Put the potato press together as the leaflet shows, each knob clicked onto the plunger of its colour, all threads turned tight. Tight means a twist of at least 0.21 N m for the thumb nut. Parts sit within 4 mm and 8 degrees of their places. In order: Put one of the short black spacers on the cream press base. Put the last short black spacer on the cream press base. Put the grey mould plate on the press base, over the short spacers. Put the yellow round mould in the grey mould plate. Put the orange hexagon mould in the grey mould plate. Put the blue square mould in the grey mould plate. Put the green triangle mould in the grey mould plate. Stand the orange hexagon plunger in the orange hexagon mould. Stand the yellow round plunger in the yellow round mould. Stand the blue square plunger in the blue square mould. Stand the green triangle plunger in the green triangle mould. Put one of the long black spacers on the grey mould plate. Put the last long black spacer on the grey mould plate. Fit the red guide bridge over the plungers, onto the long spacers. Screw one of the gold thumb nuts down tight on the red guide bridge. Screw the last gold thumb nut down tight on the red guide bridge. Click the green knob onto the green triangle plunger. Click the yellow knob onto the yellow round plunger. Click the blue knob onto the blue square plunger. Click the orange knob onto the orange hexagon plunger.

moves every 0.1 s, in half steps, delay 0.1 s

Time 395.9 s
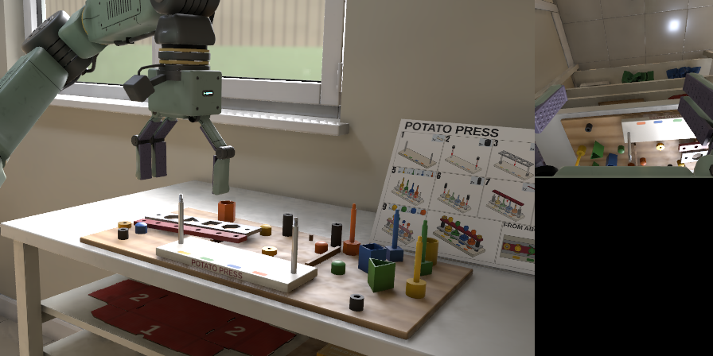C511 R478537429500600500423500564120e417494493

hold
B504499500
B516497500
B531494500
B545492500
B553491500
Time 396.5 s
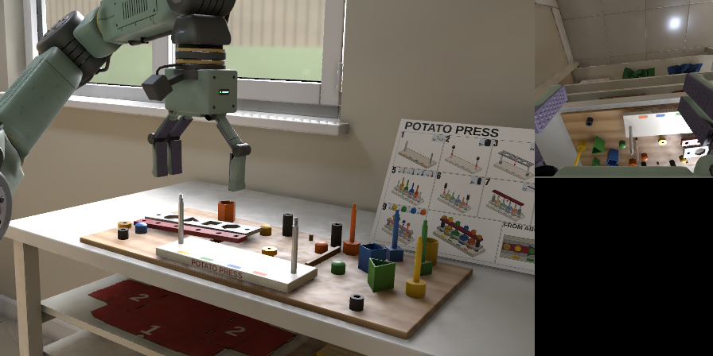C511 R487537437500600500423500564120e426494501

B557490500
B554490500
B548491500
B536493499
B521496499
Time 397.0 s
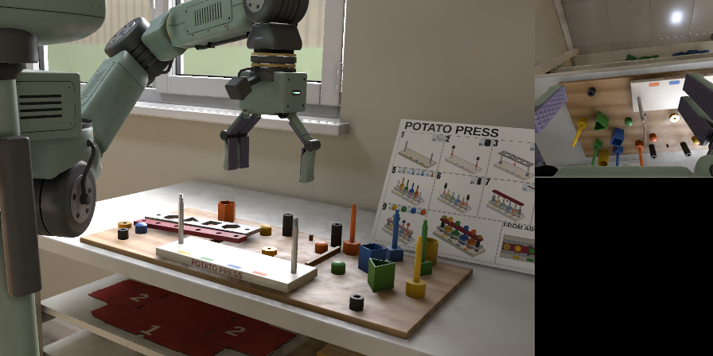C511 R507537454500600500423500564120e444494516

hold
hold
hold
hold
hold
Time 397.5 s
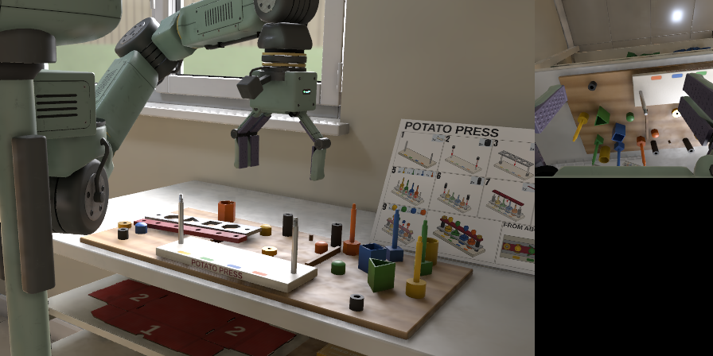C511 R509537455500600500423500564120e448494519

hold
R508508500500486500460e511510503
R520520501500470500460e525520507
R532532503500454500460e540534512
R539540505500440500460e550546514
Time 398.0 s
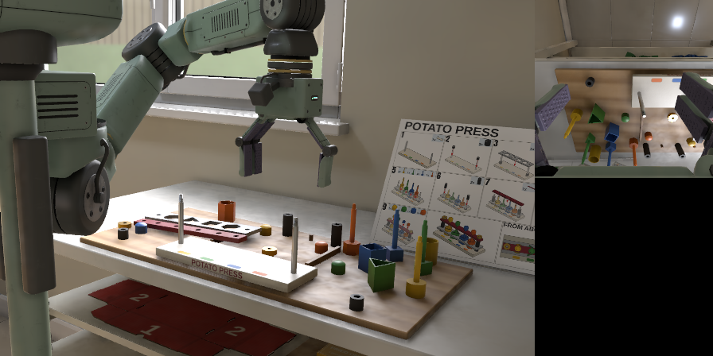C511 R512540455500600500415500552111e451496520

R544546504500432500460e552550513
R544548504500430500460e546544507
R544546504500430500460e537532502
R547546504501430499460e526514496
R547546504501430499467e529518496
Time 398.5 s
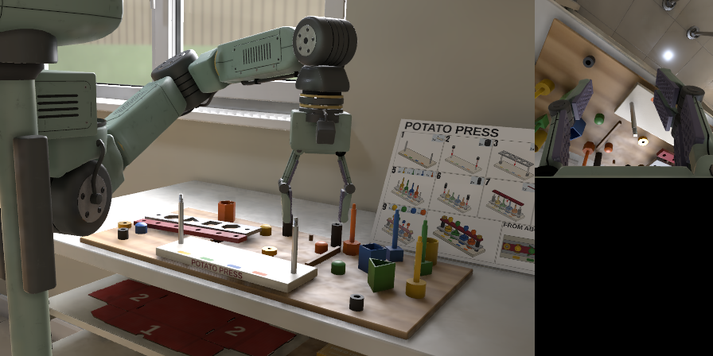C511 R524552457499600500400499491067e463507522

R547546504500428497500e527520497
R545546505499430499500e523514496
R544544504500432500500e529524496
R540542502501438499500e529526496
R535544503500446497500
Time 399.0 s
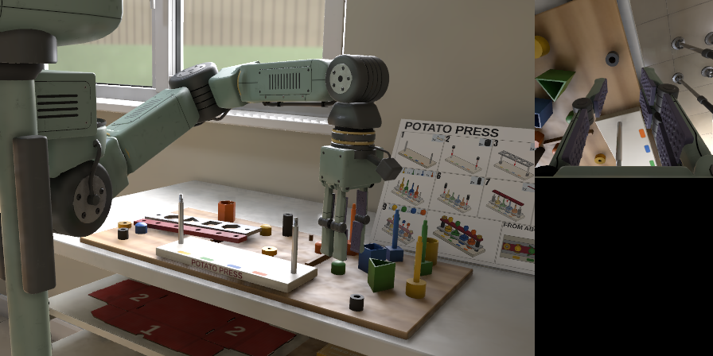C511 R536564458499600500426499433038e471512521

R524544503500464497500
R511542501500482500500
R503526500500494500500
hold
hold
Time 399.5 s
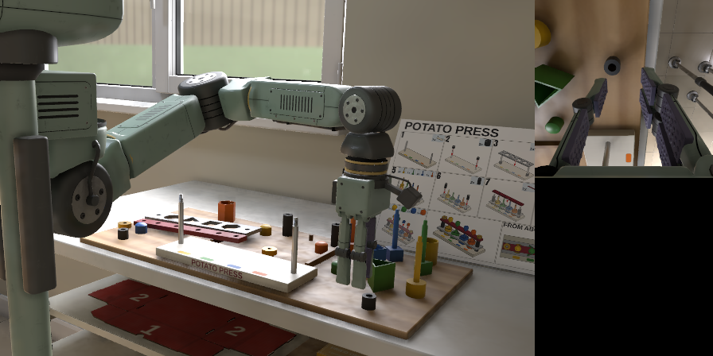C511 R540574458500600500444500417038e475516520

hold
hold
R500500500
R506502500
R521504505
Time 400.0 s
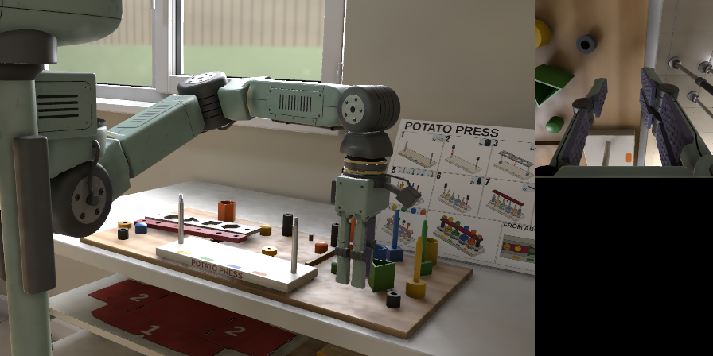C511 R540574458500600500443500418038e475516520

R539508511
R556512514
R560514513
R550510511
R532512509
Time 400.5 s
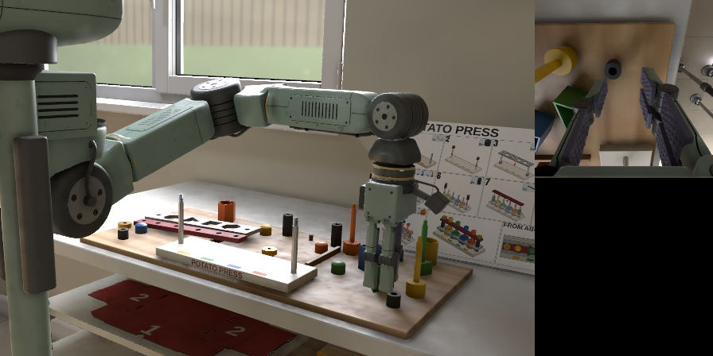C511 R553576461499600500443499418038e481518517

R515522505
R504532502
R500532500
R500526500
R500514500
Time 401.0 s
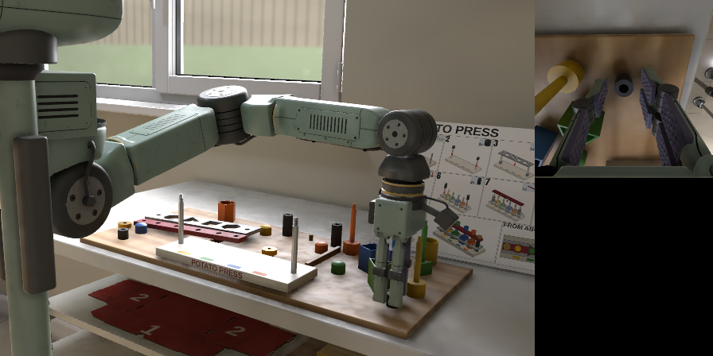C511 R556584462500600500443500418038e484522517

hold
hold
R500500500500500500474
hold
hold
hold
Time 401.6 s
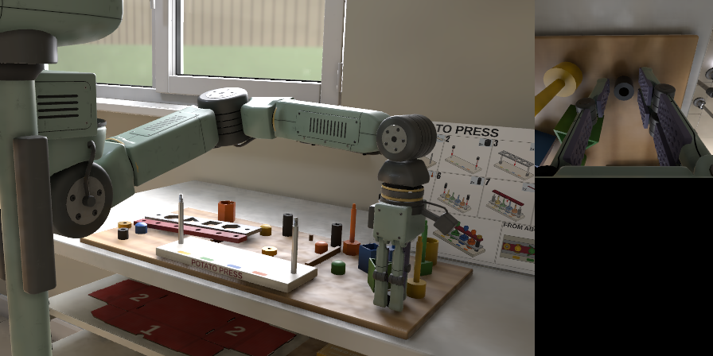C511 R556584462500600500443500418030e484522517

hold
hold
hold
hold
R500494500
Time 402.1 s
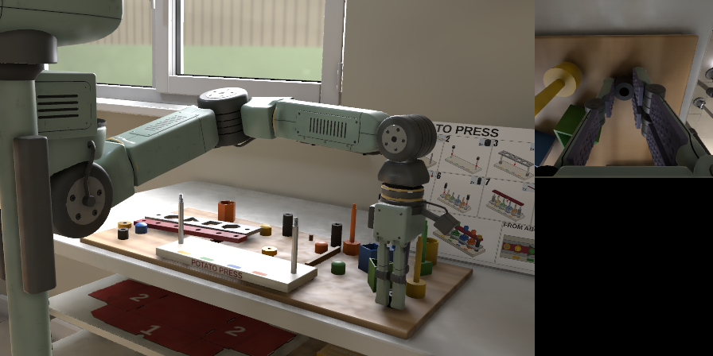C511 R556584462500600500443500418019e484522517

R500476500
R494458503
R481444509500498500500
R465440518500496500500
R446440530500494500500
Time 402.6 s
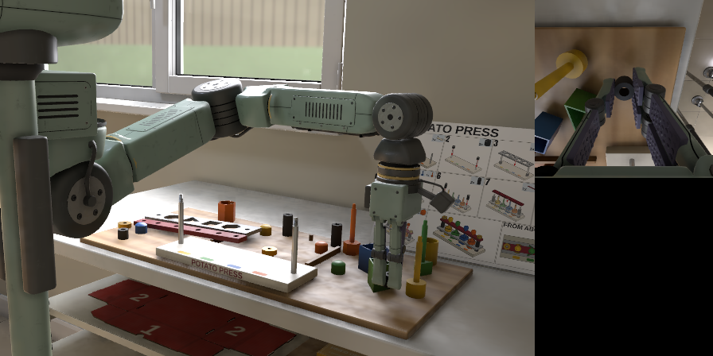C511 R553575463500600500444500417019e481518517

R433442539500492500500
R425446543501492501500
R423446542500492503500
R424446541500492503500
R426448540499494501500
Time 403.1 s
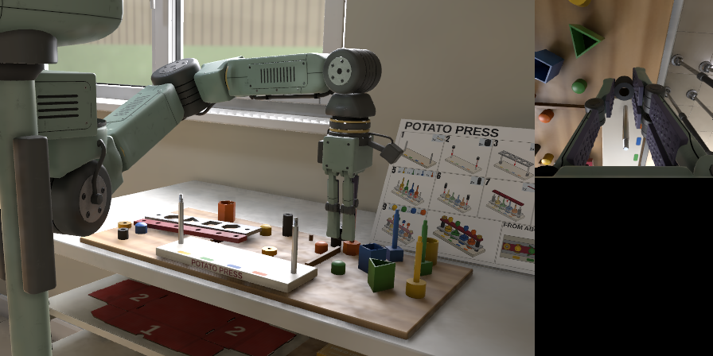C511 R532558475501600500451501413019e458509526

R430450539500494503500
R437458535500494503500
R452474527501496501500
R468494518500496500500
R484516509
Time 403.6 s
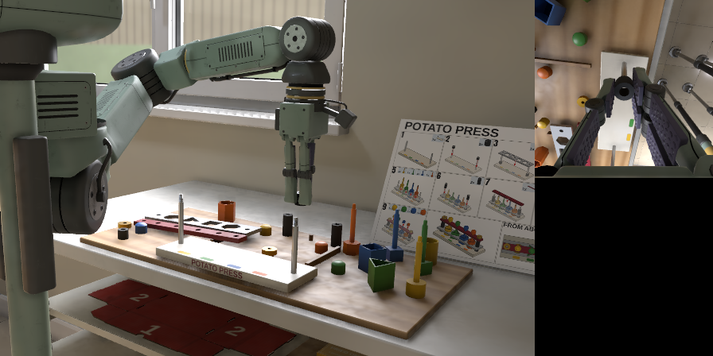C511 R518549482501600500454501411019e443507528

R496528504
R500520500
hold
R500500500
hold
R500502500
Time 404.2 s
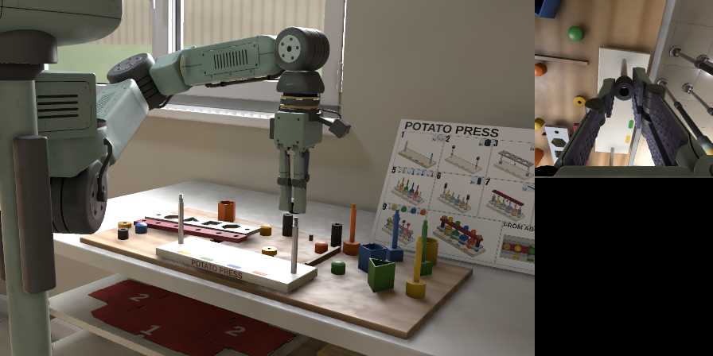C511 R517553483501600500455500411019e441509529

R501508499
R503514500
R501520501
R500522500
R500522500
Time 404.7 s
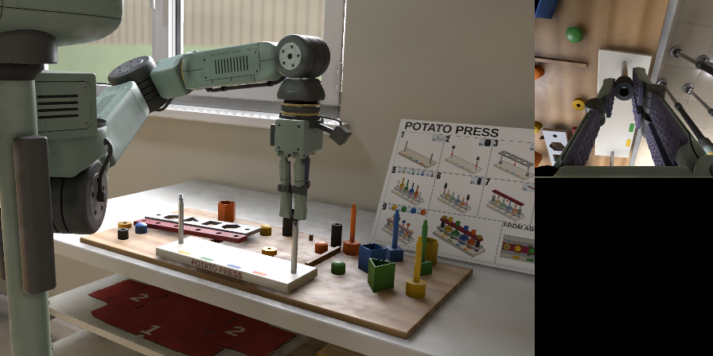C511 R517556483500600500455500411019e441510530

R500526500
R500540500
R500556500
R500568500
R500566500500500500500e505534512
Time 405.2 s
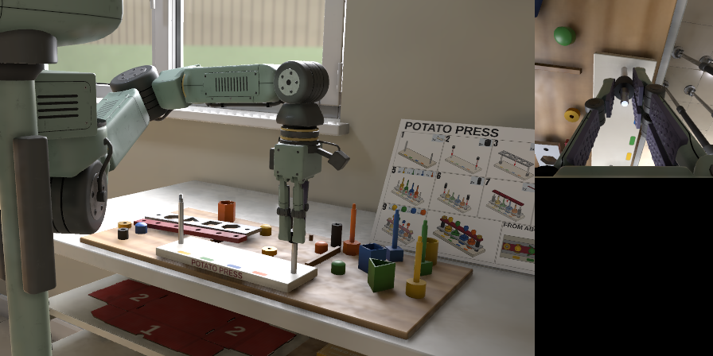C511 R517569483500600500455500411019e441516532

R500554500
R500538500
R500526500
R500516500
R500508500
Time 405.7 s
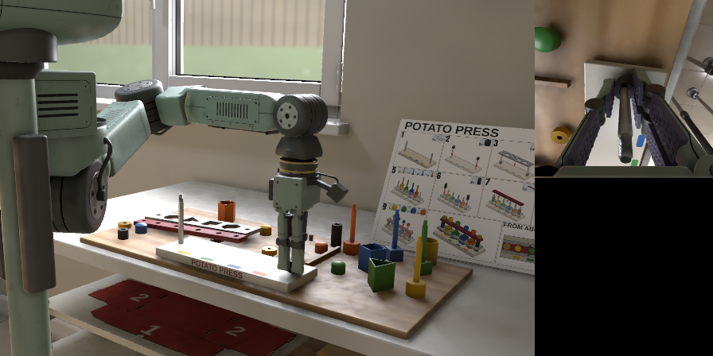C511 R517580483500600500455500411019e442521534

R500502500
hold
hold
R500500500500500500513
hold
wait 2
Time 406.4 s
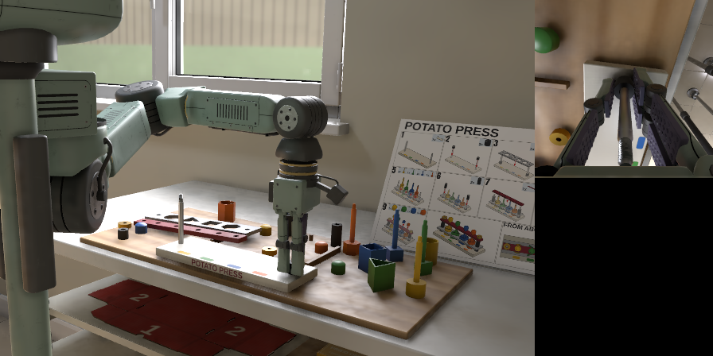C511 R517580483500600500455500411024e442521534

hold
hold
R500494500
R500474500
R500446500
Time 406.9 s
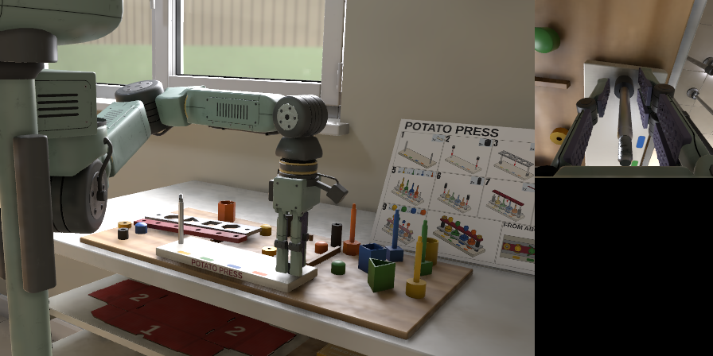C511 R517579483500600500455500411032e442521534

R500420500
R499406501
R490410507
R476426516500498500506
R453456531500492500500
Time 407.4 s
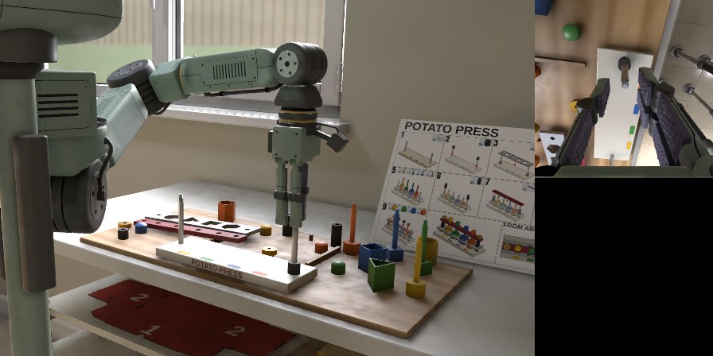C511 R516557484501600500455500411032e440512531

R431480546500490500500
R413494553500490500500
R407500559499488501500
R407502559500488503500
R407502559501488501500e383506471
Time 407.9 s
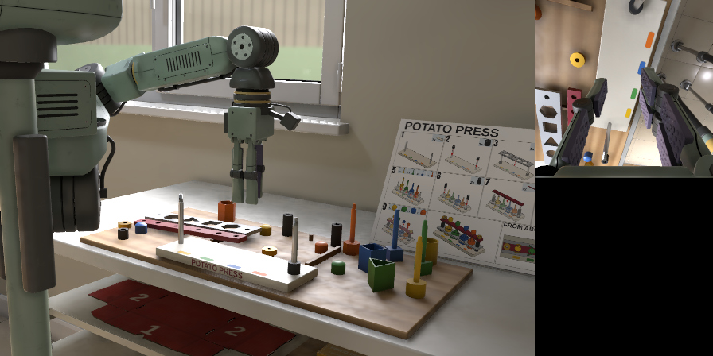C511 R495552497501600500464500407038e417515531

R406500560501488501500e376494455
R406498560500488503500e381492445
R404502561500488503500e387500440
R406502560500488503500e398496433
R405506558500488500500e409500428
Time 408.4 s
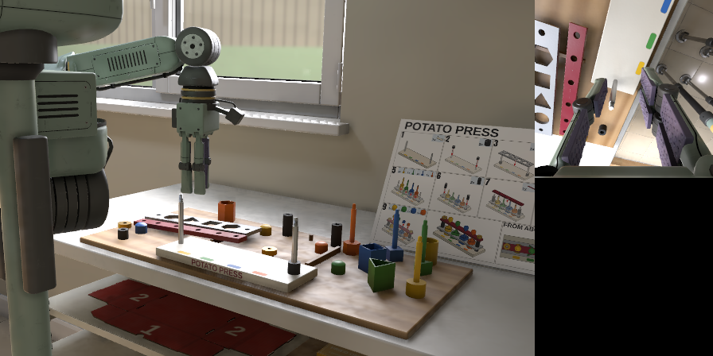C511 R467553515501600500476500403038e379516516

R409512557500488500500e419500427
R409528557501488501500e429514435
R412538557501488501500e439508434
R415548555501490501500e447512438
R419548551501490501500e459522451
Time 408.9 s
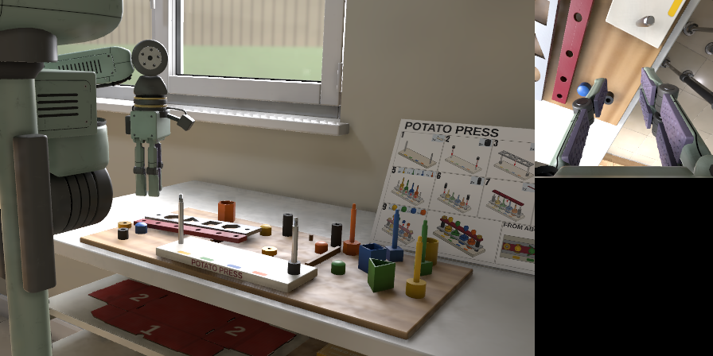C511 R445559529501600500486500401038e363518501

R425550548501490501500
R441546539501492501500
R465546524
R485540511
R497524503
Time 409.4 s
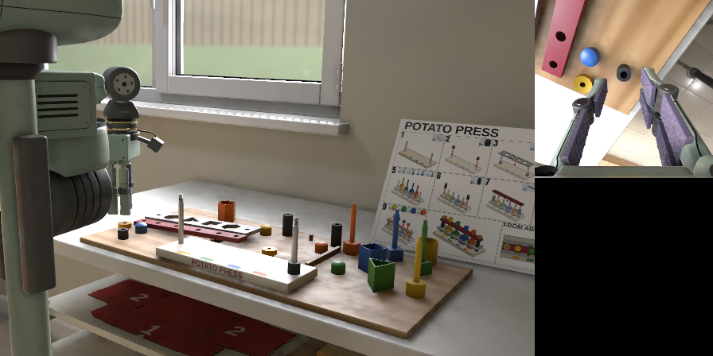C511 R430572538500600500492500400038e354526491

R500506500500498500500
hold
R500500500500500500500
R500504500
R501516499
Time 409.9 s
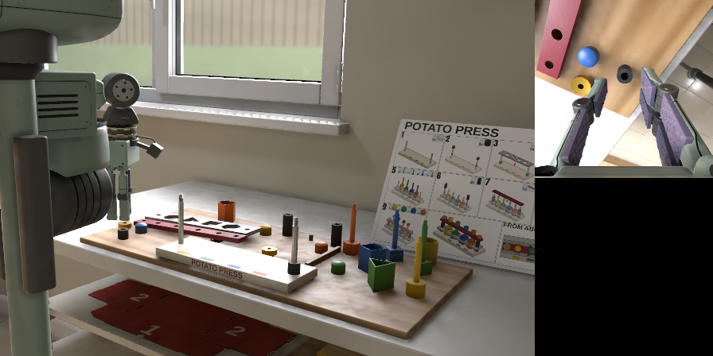C511 R429574539500600500492500400038e354528491

R503528497
R501536499
R501536499
R501530499
R500522500
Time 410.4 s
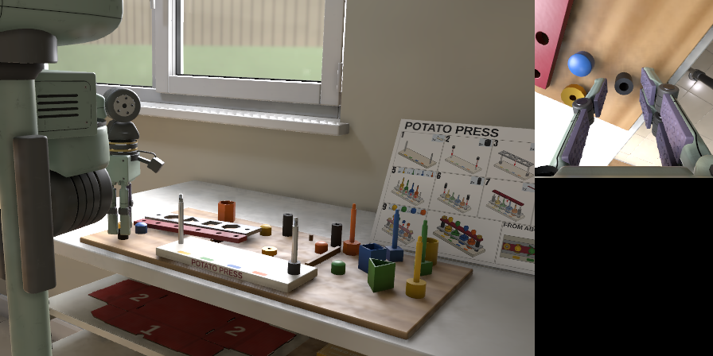C511 R430583538500600500492500400038e353532491

hold
hold
R500500500500500500474
hold
hold
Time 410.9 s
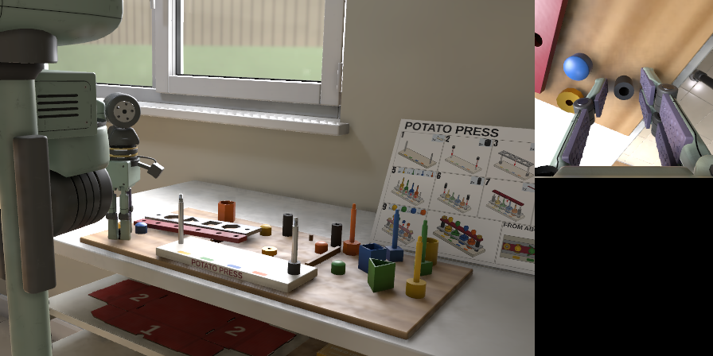C511 R430584538500600500492500400031e353532491

hold
hold
hold
hold
hold
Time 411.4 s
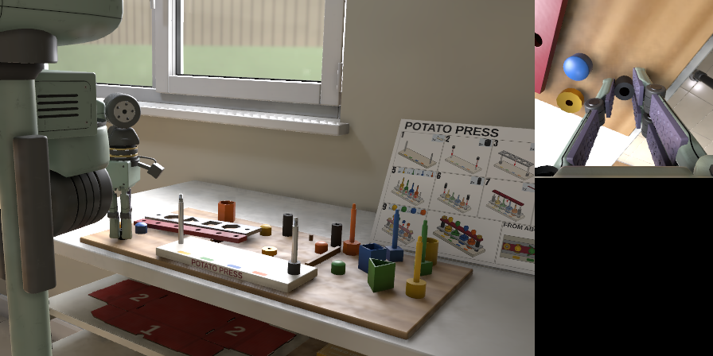C511 R430584538500600500492500400019e353533491

R500500500500500500490
R501484499
R501462499
R513444491500498500500
R532436482500496500500
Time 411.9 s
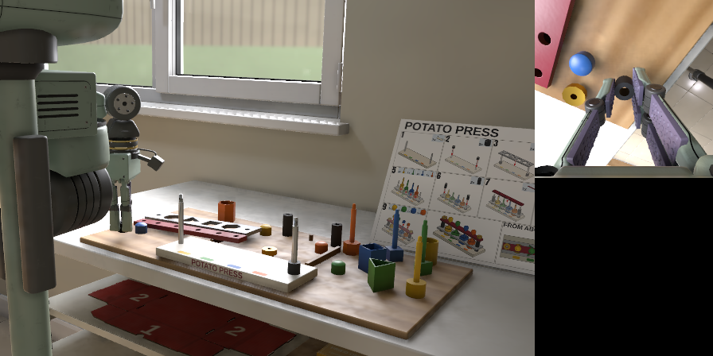C511 R430579538500600500493500400019e353531491

R553432472500494500500
R566430463499494501500
R570432459499492501500
R573432459500492500500
R573436459499492499500
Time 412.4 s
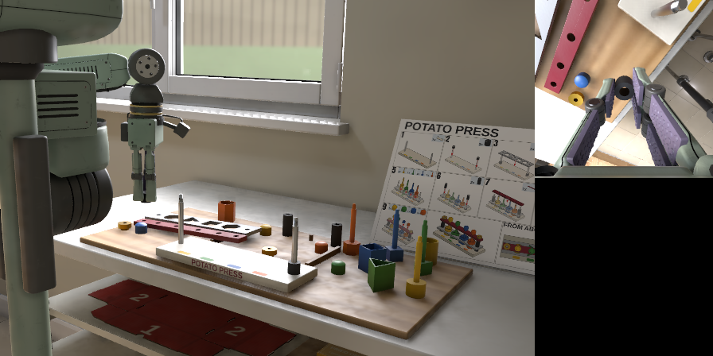C511 R446560529499600501499501400019e361517498

R573442459499492499500e553466541
R564456464499492499500e550484544
R547478474499494499500e539500538
R529504485e521510527
R515526492e506516516
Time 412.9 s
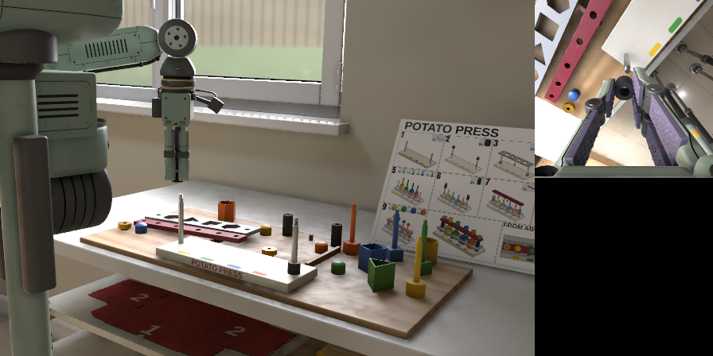C511 R462549520500600500505500400019e375509509

R503526497
R500512500
hold
hold
R500506500
R500514500
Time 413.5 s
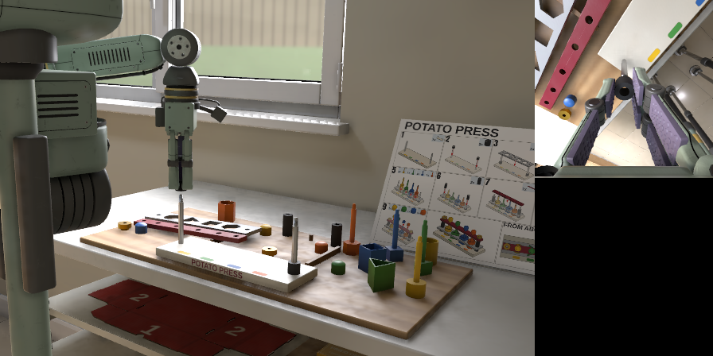C511 R463553519500600500505500400019e375511509

R500518500
R500520500
R500522500
R500526500
R500538500
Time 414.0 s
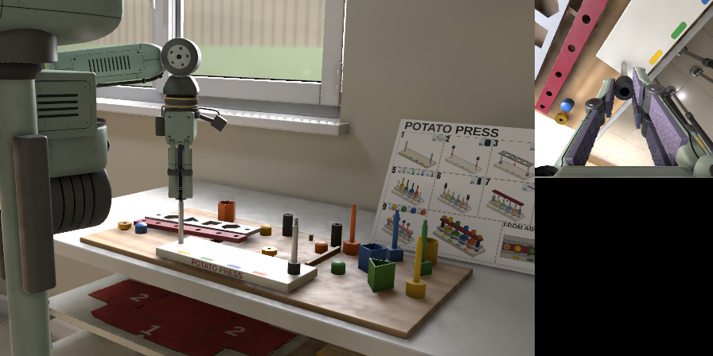C511 R463558519500600500505500400019e374513510

R500552500
R500564500
R500568500
R500558500
R500542500
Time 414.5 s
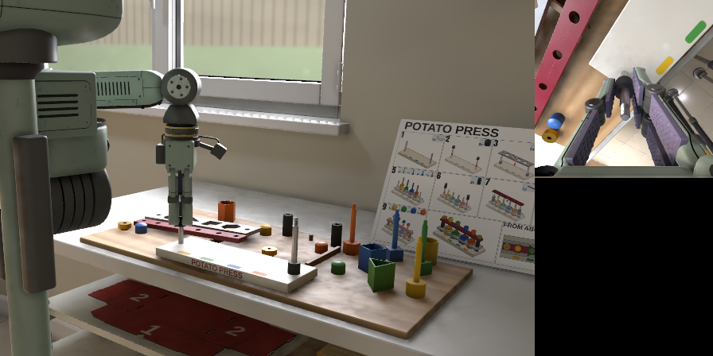C511 R463572519500600500505500400019e373519512

R500528500
R500518500
R500510500
hold
hold
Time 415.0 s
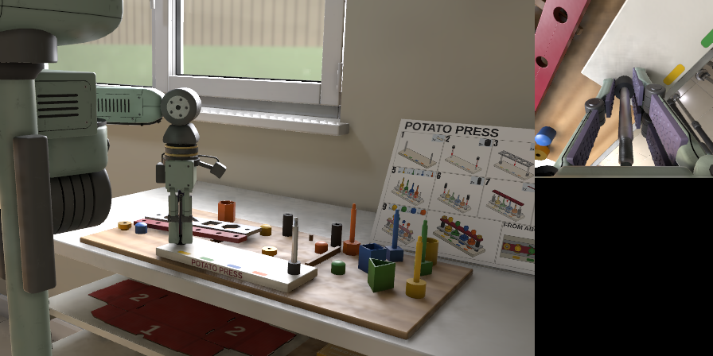C511 R463580519500600500505500400019e373522513

R500500500500500500513
hold
hold
hold
hold
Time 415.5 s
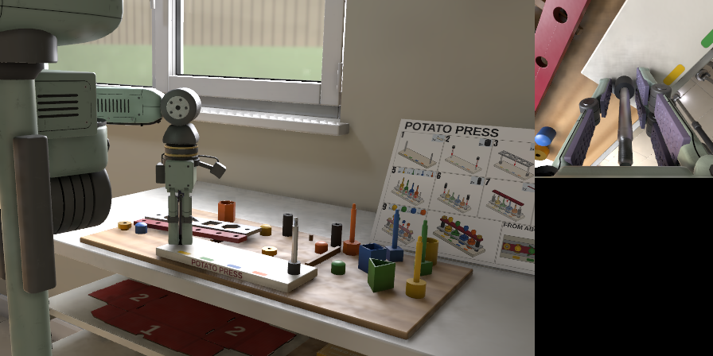C511 R463580519500600500505500400032e373522513

hold
R500488500
R500468500
R500442500
R500416500
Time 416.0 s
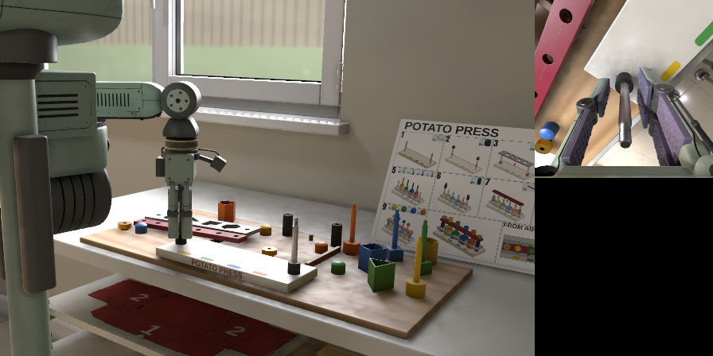C511 R463575519500600500505500400032e373521512

R500406503
R501412510500504500500
R503432524500512500500
R505462544500520500500
R506488564499528499533
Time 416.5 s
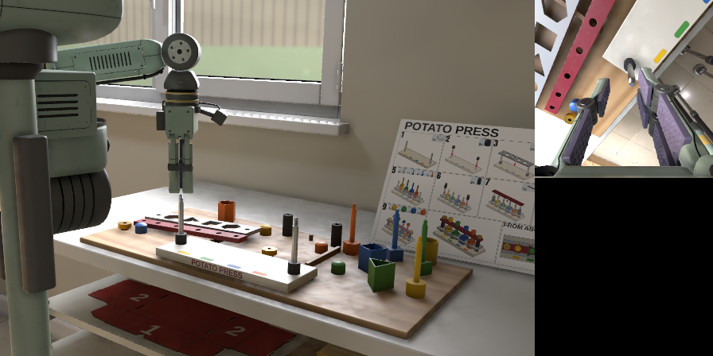C511 R463554523501600500499500400032e375513511

R507508577500532497500
R507526583500536497500e516522521
R507540585500538497500e513512515
R508548587500538497500e516522521
R507550585502536496500
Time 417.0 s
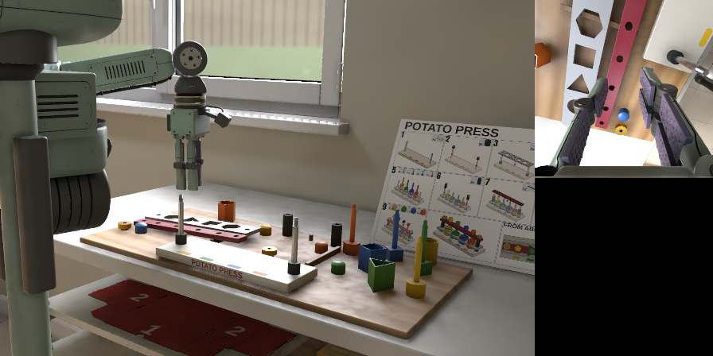C511 R465560547503600498464499407044e381520518

R508550578502534496500
R506548570501532499500
R504546553501524499500
R503546530501512499500
R501538513
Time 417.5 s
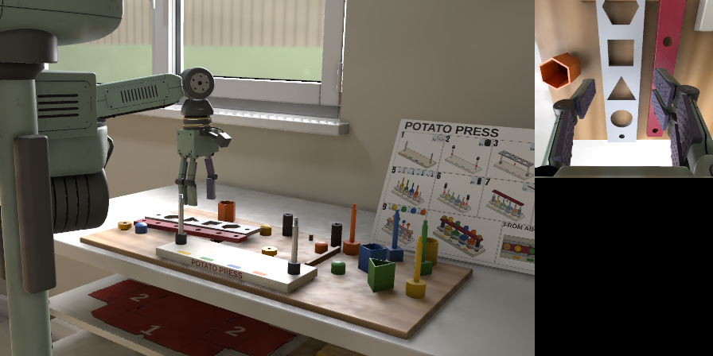C511 R467573562505600496443499418065e385529524

hold
hold
R500500500
hold
R501510499
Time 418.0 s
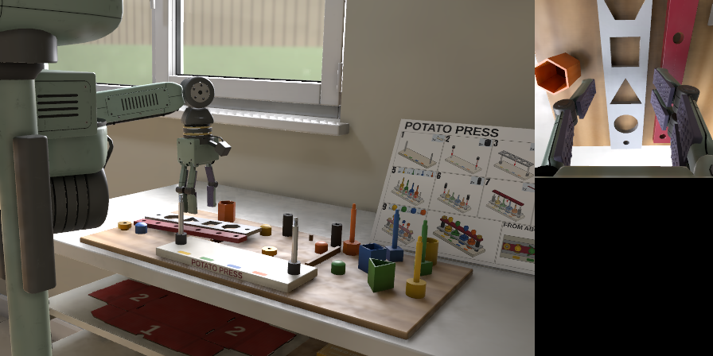C511 R467575563505600497443500418065e385530524

R503528495
R503540495501498501500
R503538497
R501528499
hold
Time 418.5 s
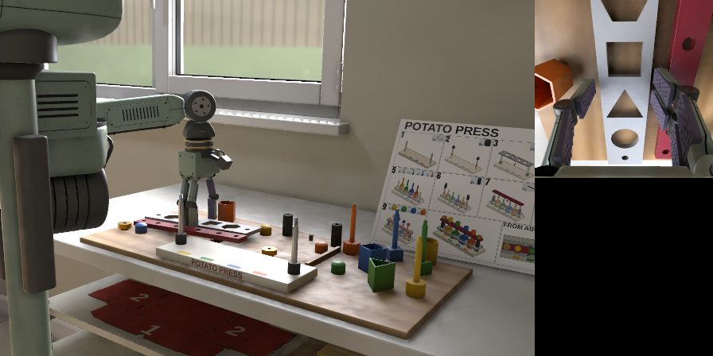C511 R467583562504600498444500417065e384533524

hold
R500500500500500500483
R500500500
hold
hold
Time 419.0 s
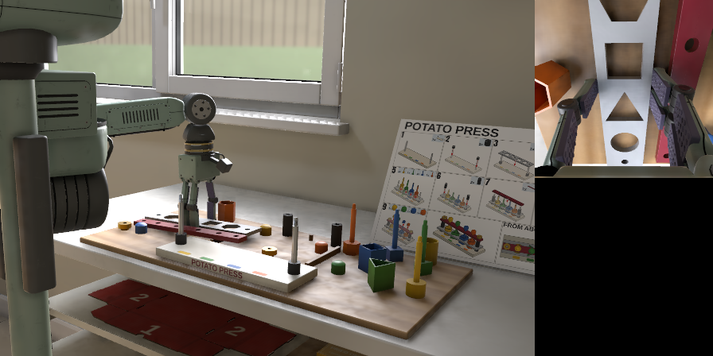C511 R467584562504600498444500417058e384534524

hold
hold
R500496500
R500482500503500503500
R500464500505500506500
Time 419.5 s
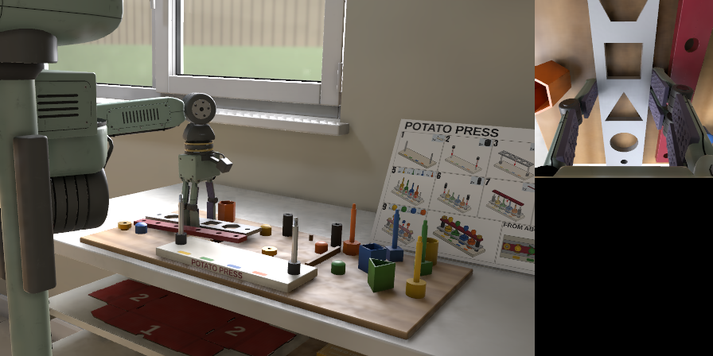C511 R467584562504600498444500417057e384534524

R503458495
R506458486501500504500
R512460465
R520460444
R528456427
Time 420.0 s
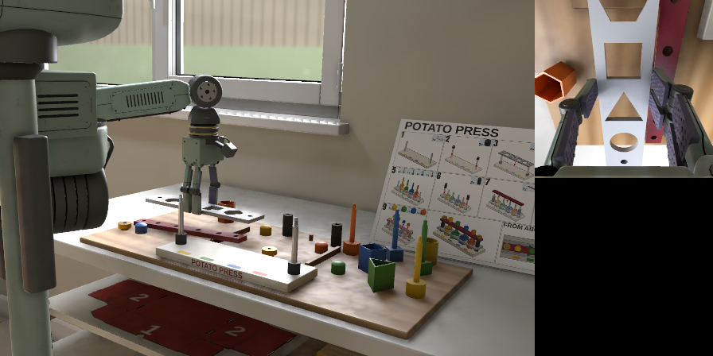C511 R470572555500600500444500417057e387526524

R532454418
R533452411
R532452413
R533452414
R533452414
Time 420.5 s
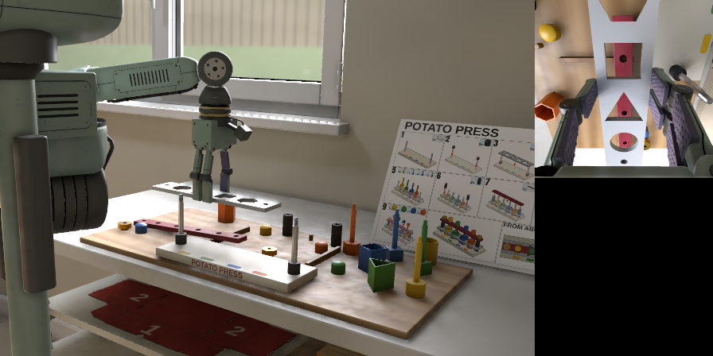C511 R478561534500600501444500417057e389519523

R533456411
R533460411
R535468410
R534476416
R527488431
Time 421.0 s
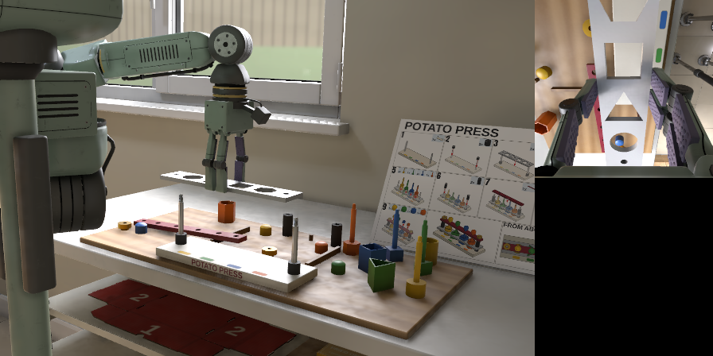C511 R487551511500600501444500417057e398508523

R518502451e529502512
R511520474e521530524
R505530490e513534521
R501520499
hold
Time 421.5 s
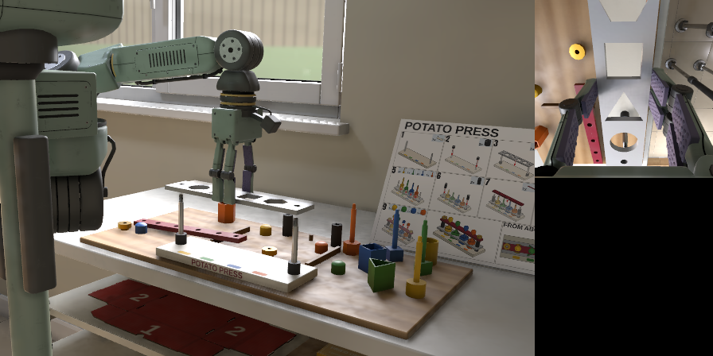C511 R490555501500600500444500417057e405510526

hold
R500498500
hold
R499504499
R497510497500498500500
R499516499
R499518499
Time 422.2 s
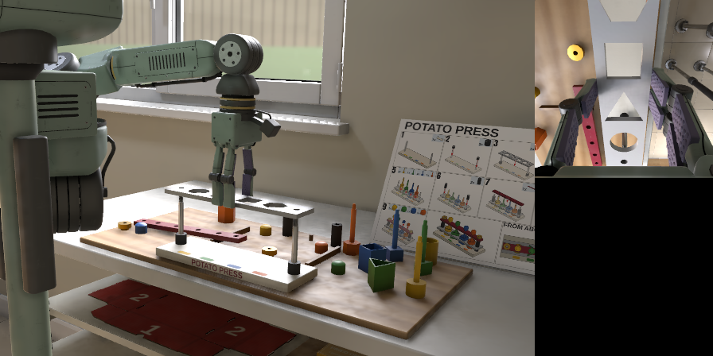C511 R490556501500600500444500417057e405510526

R500518500
R500520500
R500526500
R500534500
R499548501
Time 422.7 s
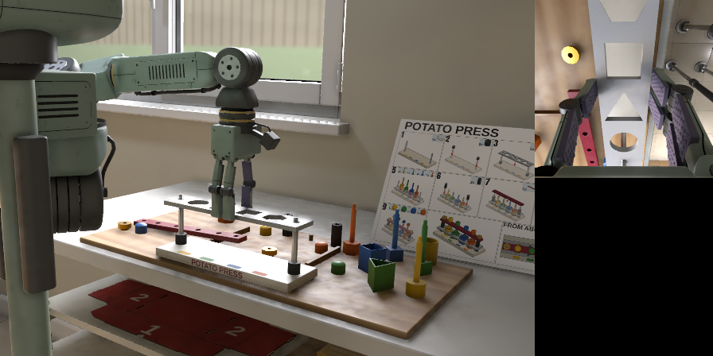C511 R490563501500600500444500417057e404513528

R500556500
R500548500
R500532500
R500520500
R500516500
